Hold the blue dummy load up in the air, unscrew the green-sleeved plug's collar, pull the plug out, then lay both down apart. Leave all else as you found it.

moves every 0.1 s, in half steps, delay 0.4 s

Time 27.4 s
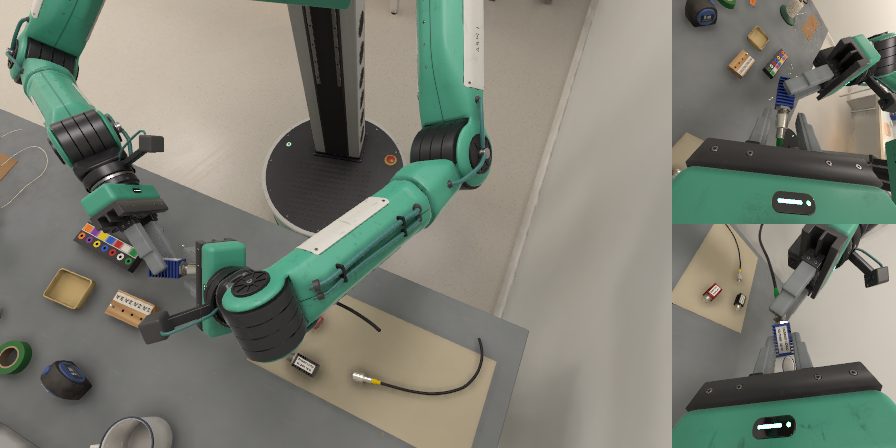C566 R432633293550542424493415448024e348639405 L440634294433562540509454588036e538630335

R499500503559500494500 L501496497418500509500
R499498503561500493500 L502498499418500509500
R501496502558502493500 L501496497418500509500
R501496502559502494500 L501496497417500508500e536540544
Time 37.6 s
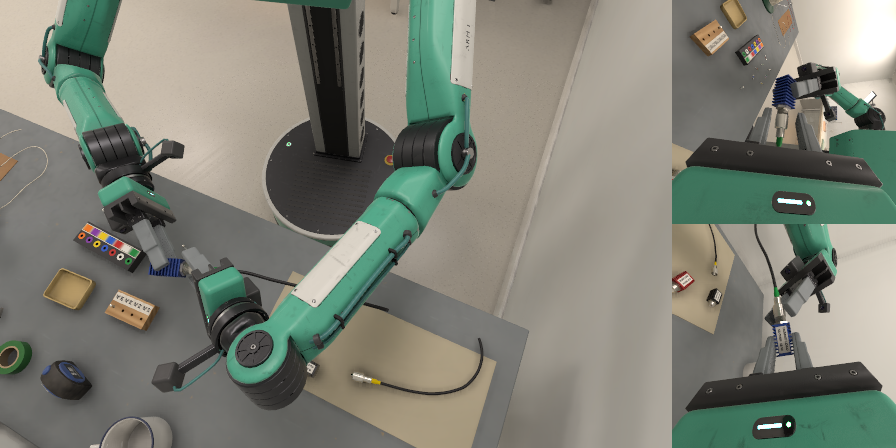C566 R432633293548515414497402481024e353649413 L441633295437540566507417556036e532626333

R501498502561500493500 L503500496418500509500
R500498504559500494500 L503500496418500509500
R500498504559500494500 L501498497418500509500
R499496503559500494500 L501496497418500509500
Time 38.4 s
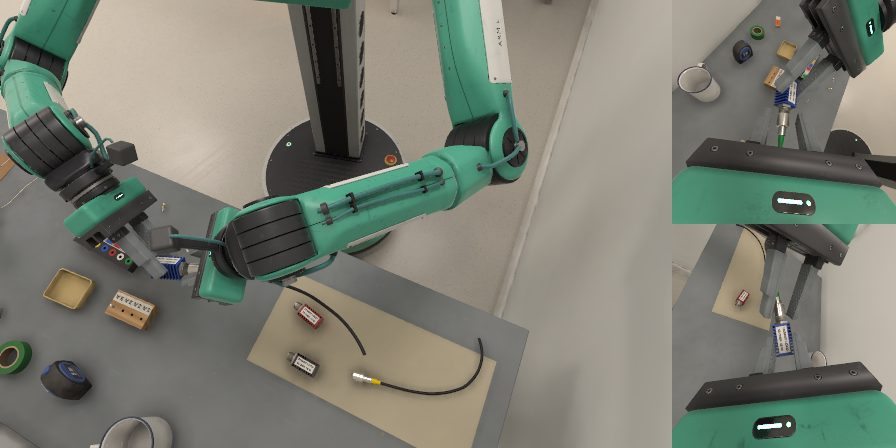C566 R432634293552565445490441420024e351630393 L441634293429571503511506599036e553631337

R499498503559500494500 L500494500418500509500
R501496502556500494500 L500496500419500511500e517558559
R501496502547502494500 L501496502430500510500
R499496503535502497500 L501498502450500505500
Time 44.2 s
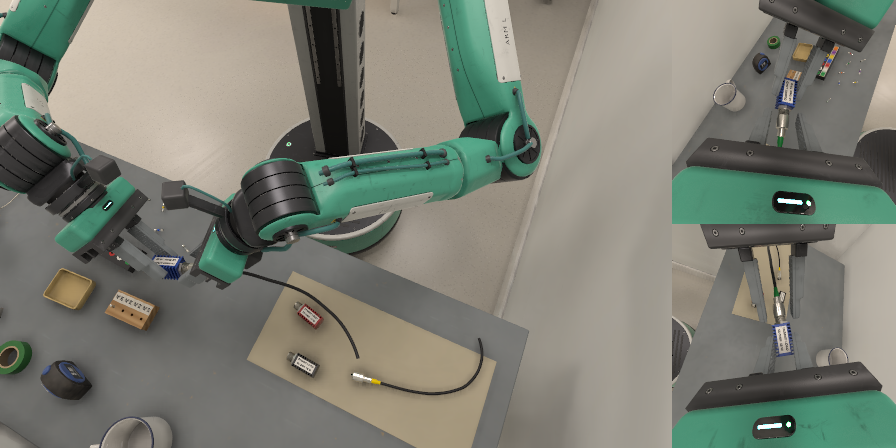C566 R432633293553575461489461409024e351625388 L441633294427566482511537592036e557632339

R499496503554500495500 L499496503421500510500
R499496503539502496500 L499496503440500508500e502550549
R499498503526502497500 L500498504464500504500
R499496503513500499500 L501498502480498502500
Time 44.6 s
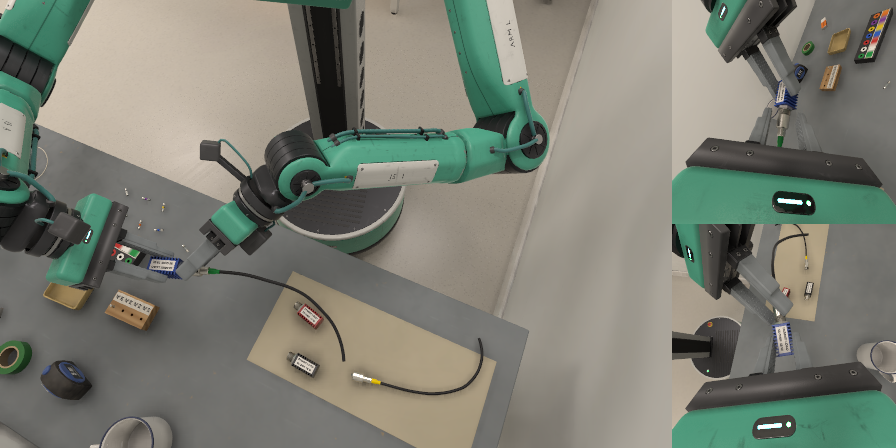C566 R432633294558582497488505401024e359618377 L440633293423539449507584554036e565641347

hold
L500498500500500500500
hold
hold
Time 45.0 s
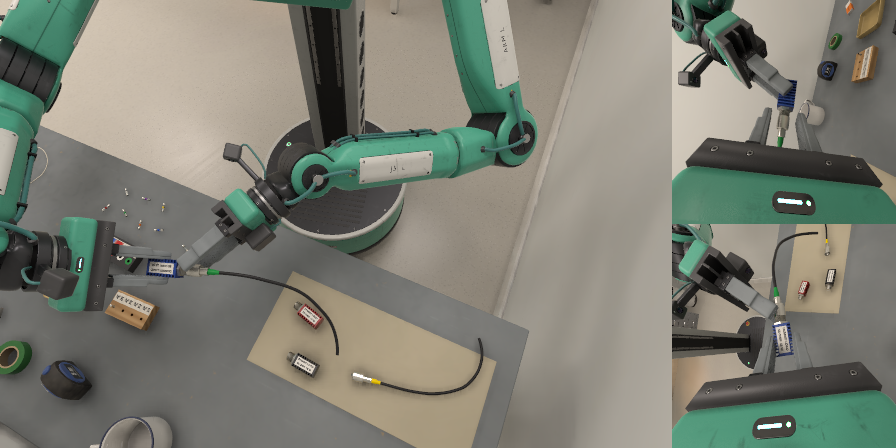C566 R432633294560578519488532406024e368613369 L440632294422514439503598519036e567651358

hold
hold
hold
L499498503500500500464
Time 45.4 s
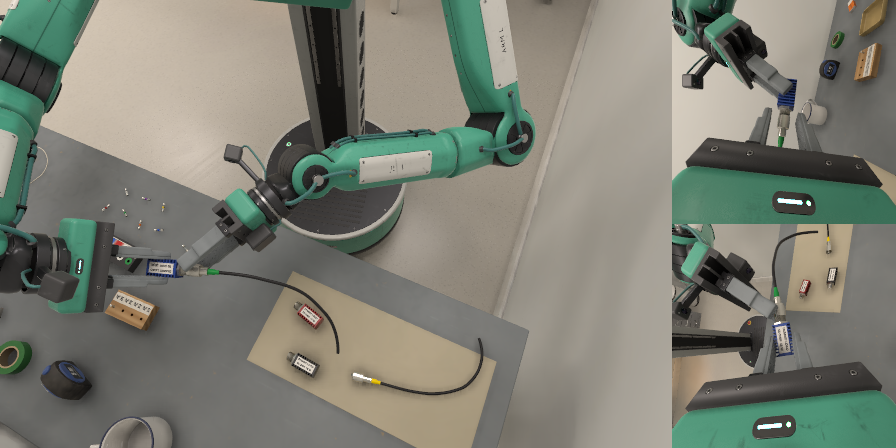C566 R432633294559578520489532406024e368612368 L440632293422513439502598518036e567652359

hold
hold
hold
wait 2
R499498503496500500500 L501498502504500500500
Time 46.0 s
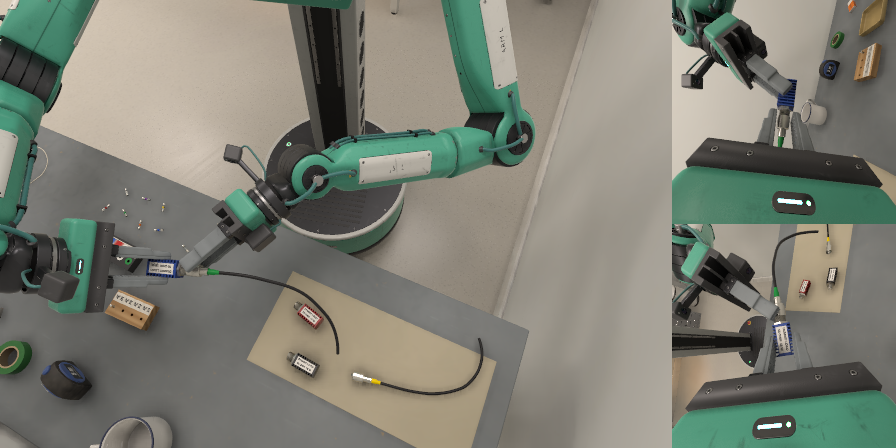C566 R432633294559578520489532406024e368612368 L440632293422513439502598518018e566652359

R499498503489500501500 L501498502515500498500
R499498503476500502500 L501498502532498496500
R501498502461500504500e472524527 L501498502554498495500e497450449
R499498503452500504500 L501498502568498494500
R499498503448498506500 L499498503572498494500
R499498503448498506500 L500500504572498494500e476452454
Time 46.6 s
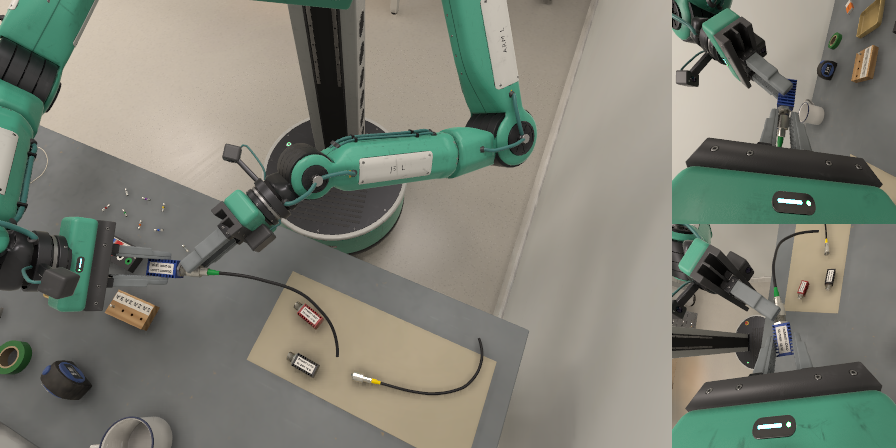C566 R432633294559579517488529405024e367613369 L440633293422517440503597523017e567651357

R501498502448498506500 L500500504572498494500
R501498502450498505500 L500500504572498494500
R501496502449498503500 L500500504572498494500
R501496502449500503500 L499498507571500492500
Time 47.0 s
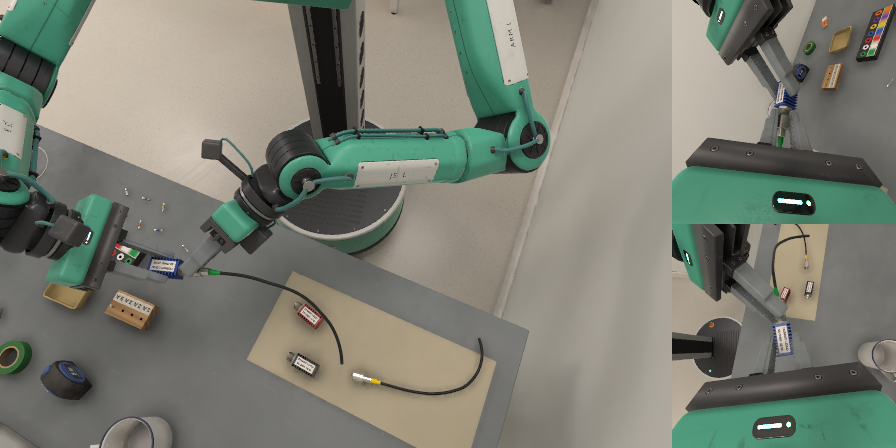C566 R432634293556582489487495401024e359619377 L441633293424546454508577564017e565640346

R503494501449500503500 L499498507571500492500
R502494499447500504500 L499498510574498493500
R502496499447500504500 L499500510571498492500
R502496499447500504500 L499500510572500494500
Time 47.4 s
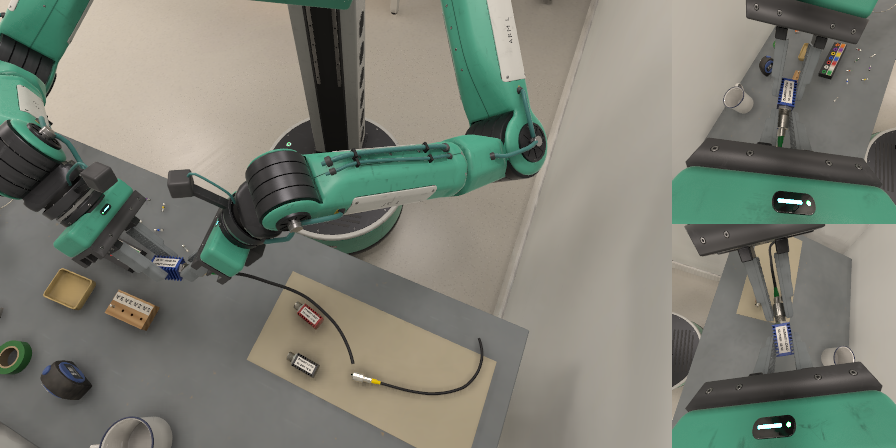C566 R432634293552574458489457410024e352625387 L441633293428567485510531594017e558632339

R503496496446500505500 L497500511574500493500
R503496496447500504500 L497500511573500491500
R503494496446500503500 L497500511574500493500
R505496497455502502500 L497500511562500495500e450492496
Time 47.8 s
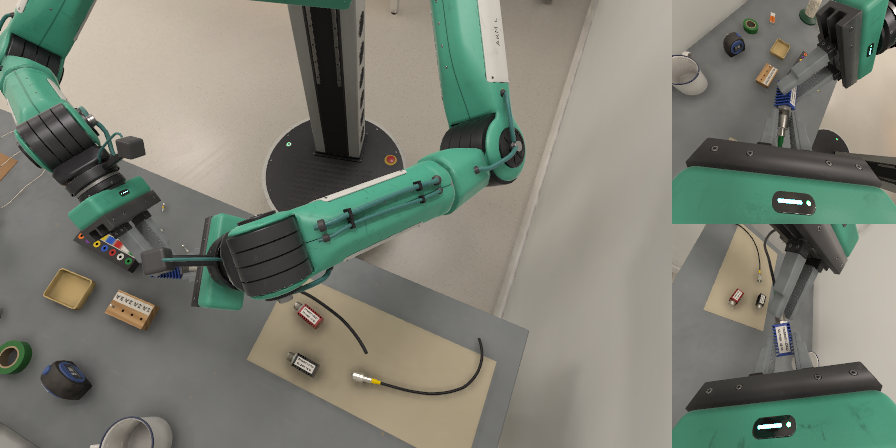C566 R432633293550555433491426433024e348632398 L441633294432570522510478597017e548628334

R505496497469502502500e533550525 L496502509542500497500e464492497
R505496497482502501500 L500500509524500498500
L504502507
R504498495497502499500 L510502506
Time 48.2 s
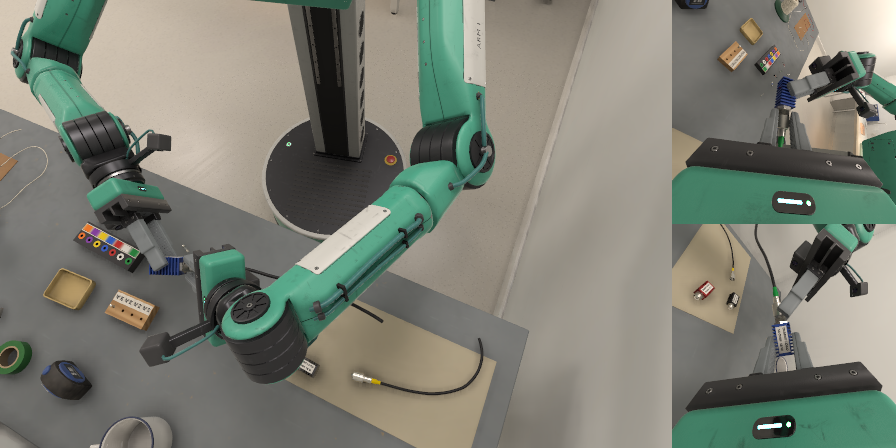C566 R432633293549527417495406466024e348642409 L441632294435551556507430571017e536626332

R502500495 L518502504
L518502504
hold
L509502504
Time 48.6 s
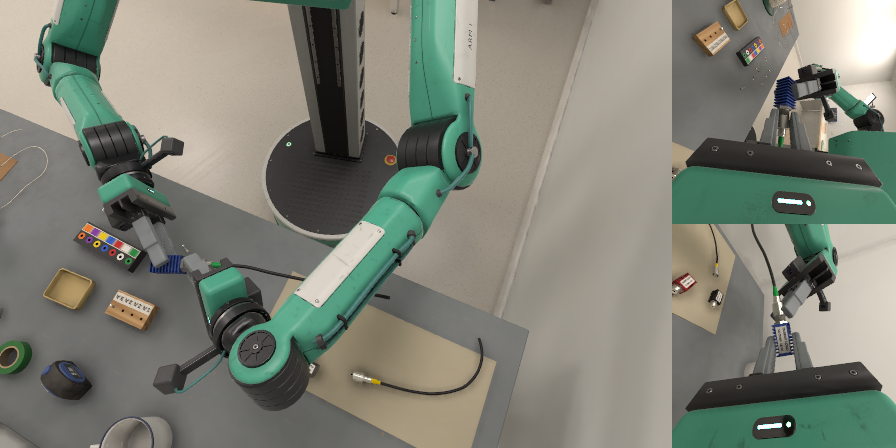C566 R432633294548515414496402481024e352648413 L442632294436539566506417555017e533625332

hold
hold
hold
hold
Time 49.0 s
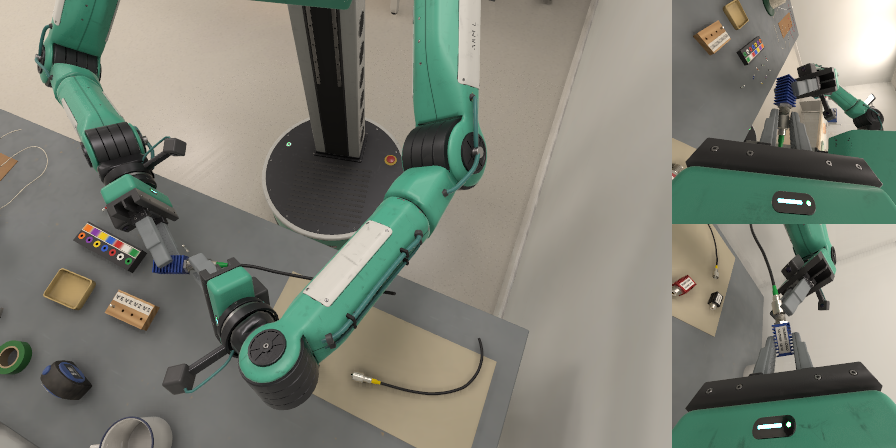C566 R433633293549514414496402482024e352649413 L444632294435539565506417555017e535626333

hold
L510502501
L515502498
L519502496
L514500497
L512498498
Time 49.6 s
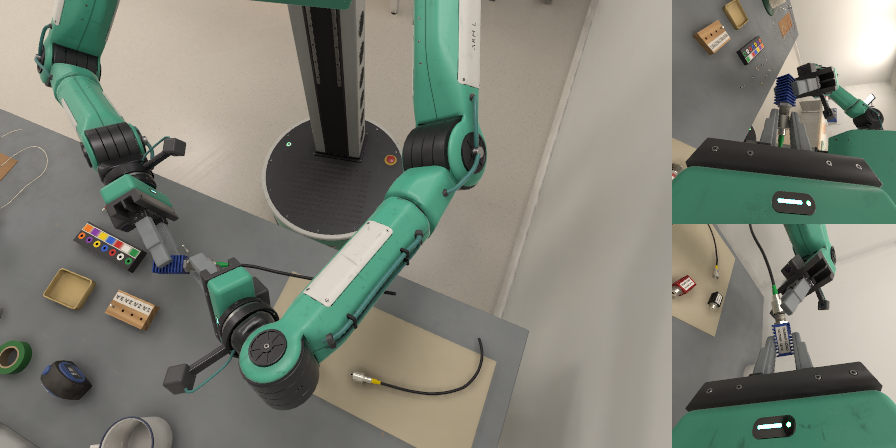C566 R433633294549514414496402482024e352649413 L444632294435539565506417555017e535626333

L512498500
L508498502
hold
hold
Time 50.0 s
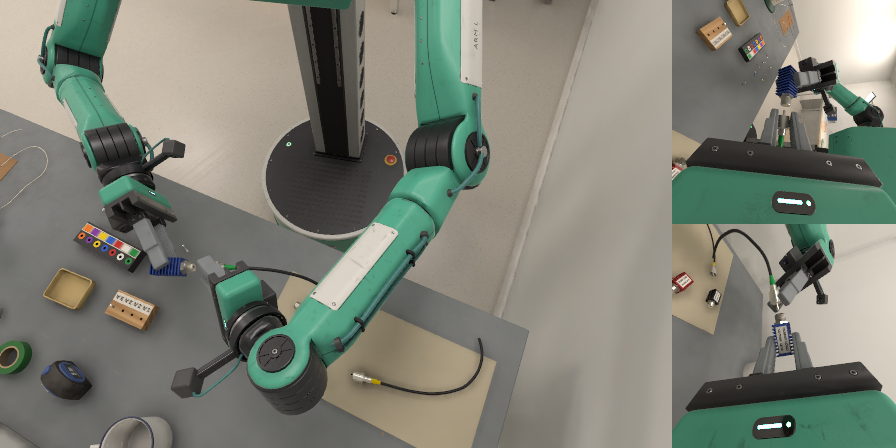C566 R432633293547514413496402482024e353649413 L447632293436539566506417555017e536625332

hold
hold
hold
hold
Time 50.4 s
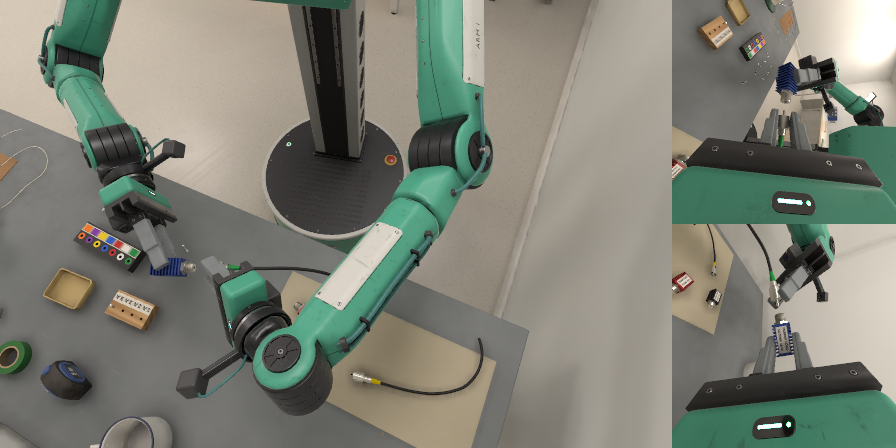C566 R432633293547514413496402482024e353649413 L448632293436539566506417555017e537626332

hold
hold
hold
hold
